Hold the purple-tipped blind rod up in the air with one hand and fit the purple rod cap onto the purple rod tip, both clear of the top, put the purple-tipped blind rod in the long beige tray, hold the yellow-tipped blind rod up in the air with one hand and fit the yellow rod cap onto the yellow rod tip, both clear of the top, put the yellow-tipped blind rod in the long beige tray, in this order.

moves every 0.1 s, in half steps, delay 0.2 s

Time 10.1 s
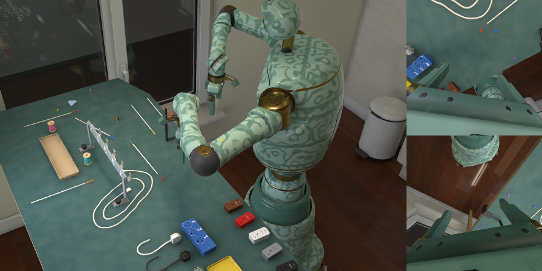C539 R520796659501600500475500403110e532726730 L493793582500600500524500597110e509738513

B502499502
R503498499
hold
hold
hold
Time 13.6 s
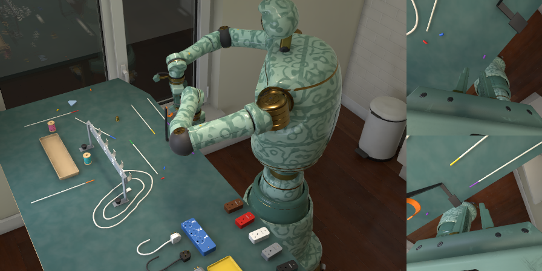C539 R478812677500600500489500599024e531752726 L498813620500600500560500580024e491751550

R479518508500554500500 L504520517502508501500
R479518508501556503500 L503522514500506500500
R480518507499556502500 L503522514500506500500
R484522506500554500500 L503522512500508500500e498504514
R487524505500554500500 L501520507502506501500e499500513
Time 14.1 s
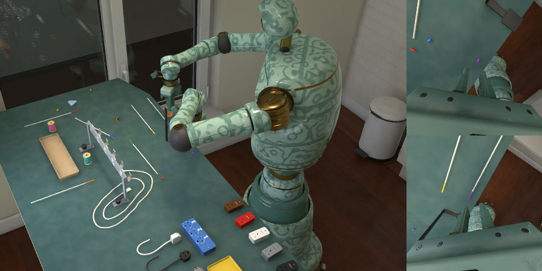C539 R471817680500600500542500591024e530757722 L498819625500600500566500575024e490752555

R490524504500554500500e498508488 L500518504501506503500e499498508
R493524501500550500500e497500492 L503518503e499502506
R496522500499544502500 L502516501500504500500
R499516502499530502500 L500512500
R500508500500516500500 L500508500500502500500
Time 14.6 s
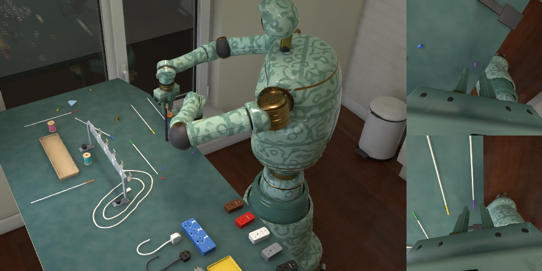C539 R468824681500600500581500559024e530760719 L499825626500600500570500572024e490753558

R500502500500508500500
L502500501
hold
hold
hold
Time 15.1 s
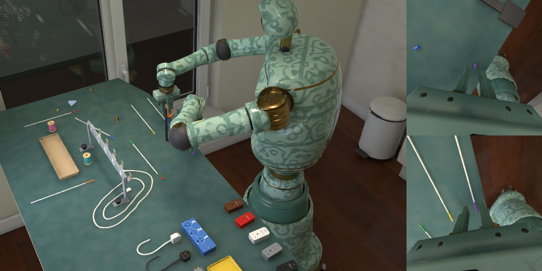C539 R468826681500600499588500548024e530761718 L499826627500600500571500571024e490753558

hold
hold
R503498499
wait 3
R498510504500498500500 L498508504
R496522509 L495520507500498500500
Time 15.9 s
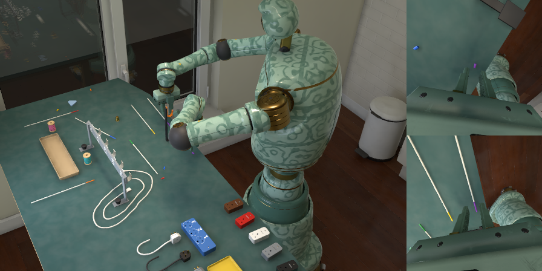C539 R468826681500600499587500549024e530761719 L499826627500600500571500571024e490753558

R495532511500498500500 L493530510500496500500
R493534510502498501500 L495534511500496500500
R495528507502498501500 L498528506
R499520502 L499518502
R503514499 L500512500e498496504
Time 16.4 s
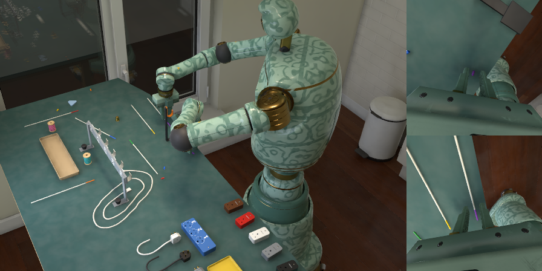C539 R467834683500600500586500550024e530764716 L497834629500600500569500572024e491758561

R502510501 L500508500e496490505
R500506500 L500504500e498496504
L500504500
R500500500
hold
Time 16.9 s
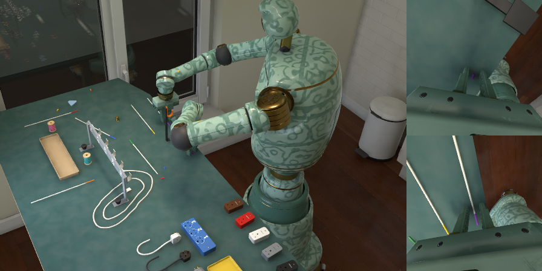C539 R467837683500600500586500551024e530766715 L497835629500600500569500572024e491757562

hold
hold
hold
L500502500
hold
hold
R500498500500500500476 L500500500500500500476
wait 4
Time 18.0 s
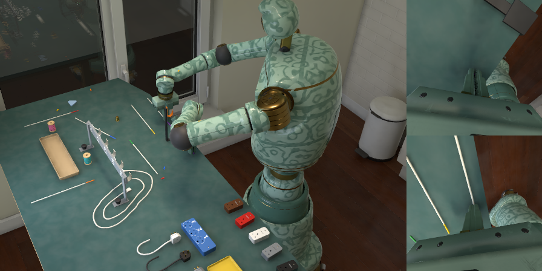C539 R467836683500600500586500551000e530765715 L497835629500600500569500572005e491757562

hold
R502502501500500500524
hold
hold
hold
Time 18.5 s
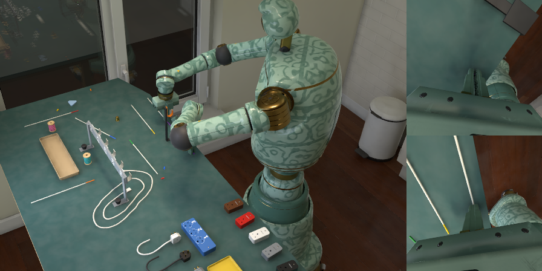C539 R467836683500600500586500551019e530766715 L497835629500600500569500572005e491757562

R501494498
R501484498
R500472500
R502460501
R502460501
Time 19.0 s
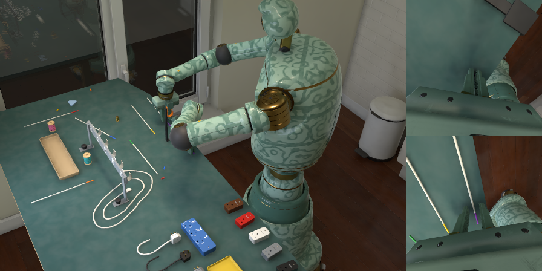C539 R467834683500600500586500551024e530764716 L497835629500600500569500572005e491757562

R500468500
R501480498
hold
hold
hold
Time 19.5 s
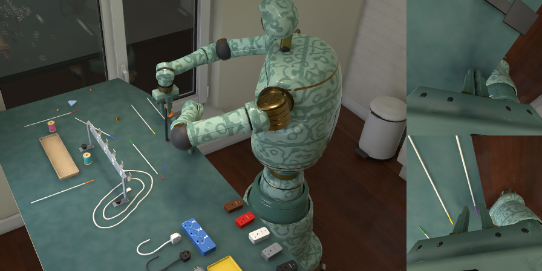C539 R467826683500600500586500550024e530760719 L497835629500600500569500572005e491757562

R500498500
hold
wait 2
R500510500
R500522500
R500530500500498500500
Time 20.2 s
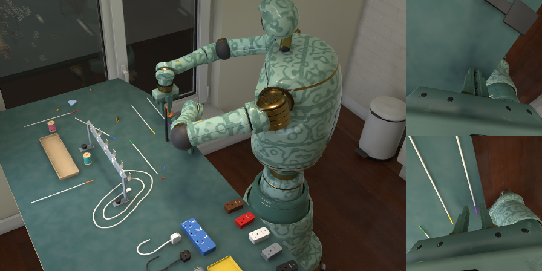C539 R467827683500600500586500550024e530761718 L497835629500600500569500572005e491757562

R500534500
R502530501
R502520501
R500514500
R500510500
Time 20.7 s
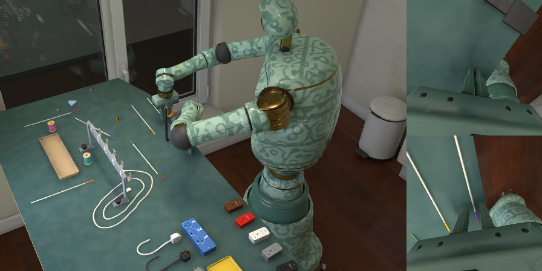C539 R467835684500600500586500551024e530765716 L497835629500600500569500572005e491757562

R500506500
hold
R500500500
hold
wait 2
R501502498
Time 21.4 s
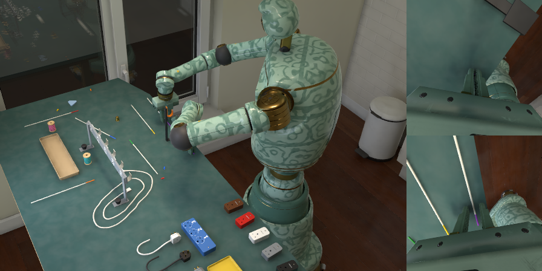C539 R467837684500600500586500551024e530765715 L497835629500600500569500572005e491757562

hold
R502500501
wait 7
R502502501
hold
hold
R500504500500500500476
hold
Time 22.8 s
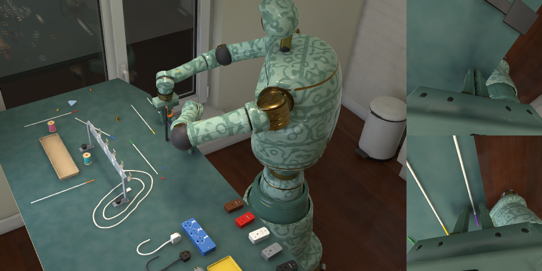C539 R467837683500600500586500551024e530766715 L497835629500600500569500572005e491757562

R500504500
hold
hold
hold
R498494499 L500492500
R499484497 L500480500
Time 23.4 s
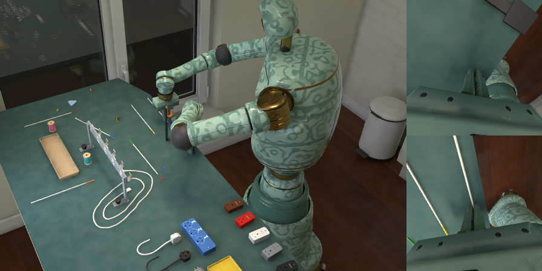C539 R467837684501600500586499551003e530766715 L497835629500600500569500572005e491757562

R503462497500504500500 L495460502505496498500
R506444496499510497500 L491442505511492494500
R510434491499524491500 L484432506523486488500
R512428488499536487500 L476426511536480483500
R515424480498542484500 L465424511542476483500
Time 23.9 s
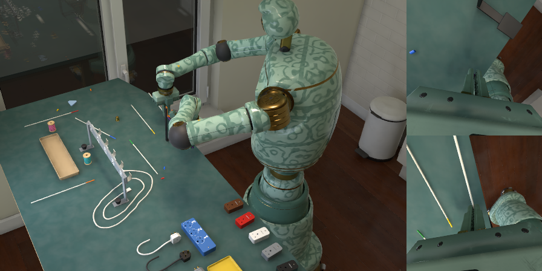C539 R468826683503600500590498543003e529760718 L495823630504599509564490576005e490752555

R518422477496546483500 L458422512544474484500
R522422474495546485500 L451420514545474486500
R522424473494546484500 L444420515546474489500
R521426470491546485500 L440420514546474489500
R520426467491546485500 L435422514547474492500
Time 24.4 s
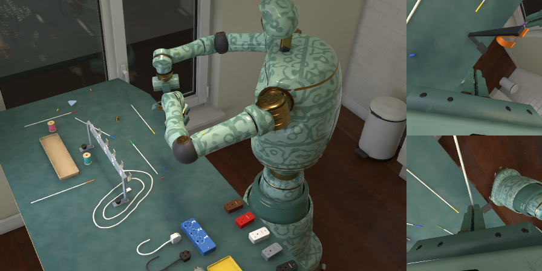C539 R472805677515599492599485502003e526751719 L483801634511586550542451576005e496753537

R519426467490546487500e498492499 L434422513548474494500
R517428464489546489500 L434422513548474499500
R517432466488544488500 L435426514548474501500
R514434467487544490500 L438428513547474502500
R509438465486546492500 L441432512548472505500
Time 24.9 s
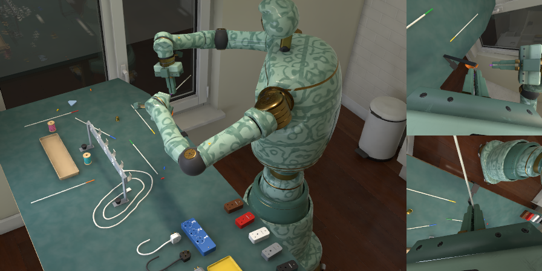C539 R477785667518595475588473461003e526748719 L465780638499556583523419555005e501758530

R504442465486546492500e500502500 L448436510548472505500
R498444464485544494500e499502497 L456440512546474509500
R491448466484544496500 L462446512545474511500
R487458470486540496500 L476458511545474512500
R482468475487536499500 L488468512540476513500
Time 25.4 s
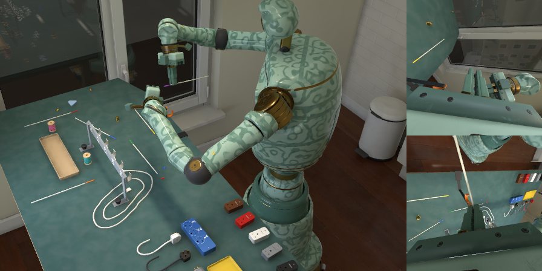C539 R476769658509590457562461432003e526750718 L451763641475516596519404521005e506768531

R479476478491526501500 L502478512530482511500
R478482480494514499500 L512488514518488508500
R482490486 L515496511509494504500
R488494493 L516502509
R495496496 L509500504502500501500
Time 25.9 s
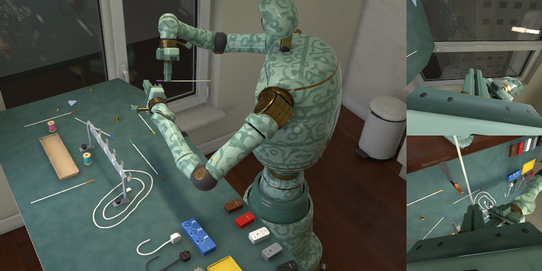C539 R471763652501586449546455424003e524750713 L451757644461490592525403501005e510778535

L504500502
hold
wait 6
L502498501
hold
hold
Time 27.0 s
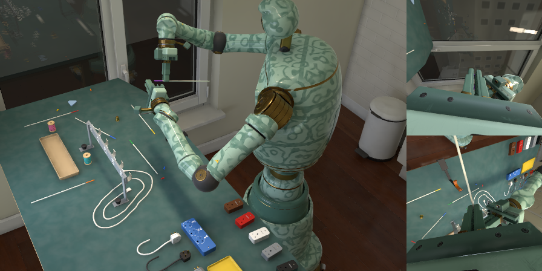C539 R470763652500586449547455424003e523750713 L453758645461490592526403500005e511779535

hold
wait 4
L508494501
L513490501
L513492501
L511494500
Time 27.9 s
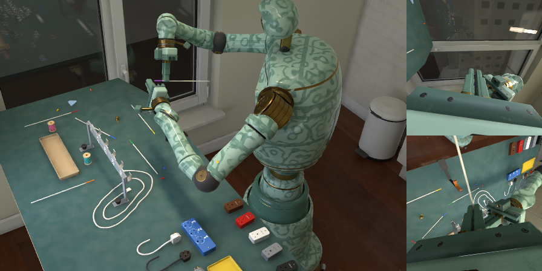C539 R470763652500586449547455424003e523750713 L454757645461490592525403500005e512780536

L510496502
L507498503
L507500503
L506500502
L506502502
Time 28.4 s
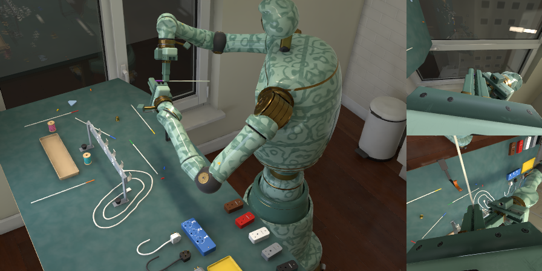C539 R470763652501586449547455424003e523750713 L456756645461490591526403500005e514783537

L507500503
hold
hold
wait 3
L506500501
L510500502
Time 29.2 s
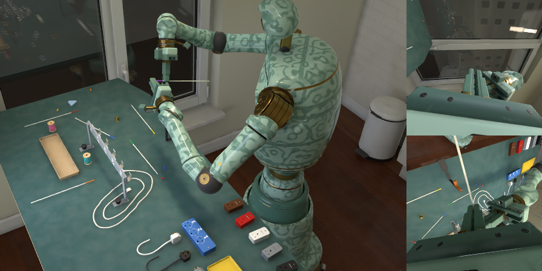C539 R470762652501586449547455424003e523750713 L457756646461490591526403500005e514784538

L511502505
L511502505
L513502505
L513502505
L509500504
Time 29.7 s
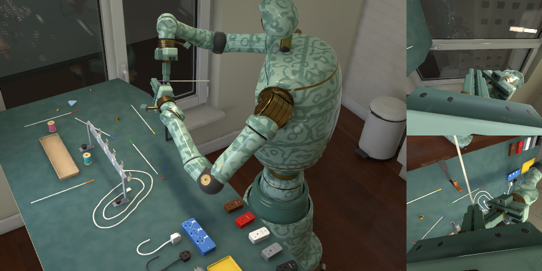C539 R470763652501586449547455424003e523750713 L458757647460490591526403500005e516786539

hold
L506498502
L504498502
L502498501
hold
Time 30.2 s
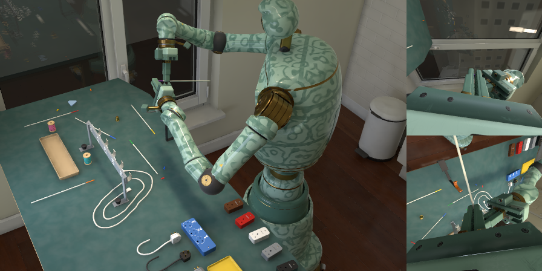C539 R470762652501586449547455424003e523750713 L458757647460490591526403500005e516786539

hold
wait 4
L503500499500502500519
hold
hold
L502498501
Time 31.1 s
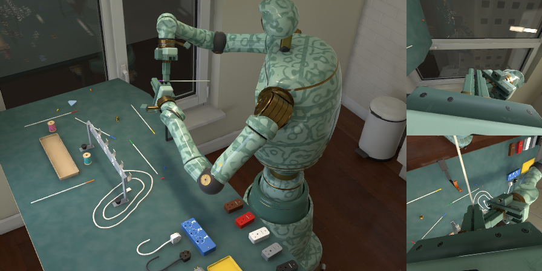C539 R470763652501586449547455424003e523750713 L458757647461490591526403500007e515785538

L502498496
L503498488
L501498466
L499498436
L496498427e509444421
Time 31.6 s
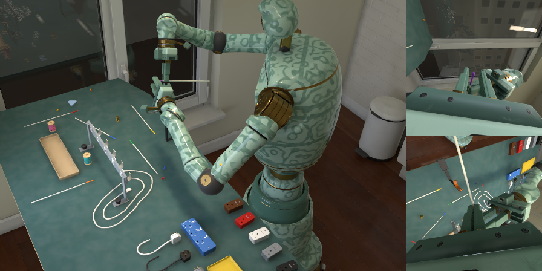C539 R470763652500586449547455424003e523750713 L459757643461490592526403500024e516783534

L491498433500498500500e519468445
L492498457e518492473
L496496483
hold
hold
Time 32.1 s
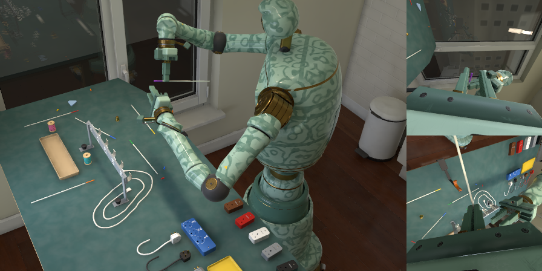C539 R470763652500586449547455424003e523750713 L457756629461490592526403500024e519775521

hold
B501499504
B504496511
L502500501 B507493519
B509491527
B511488535
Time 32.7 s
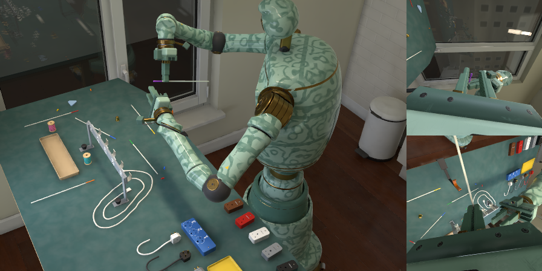C539 R469762650502586450549455425003e519750712 L456756627459490591526403501024e521776521

B514486542
B516484548
B518481554
B521480560
B523478565
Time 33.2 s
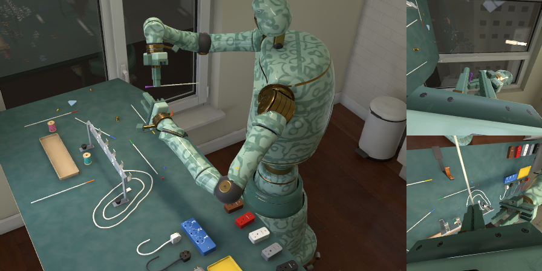C539 R460763638510586450560455433003e499750708 L451756614445490583525403505024e533776519

B523477568
B525476572
B526475575
B526475576
B527475578
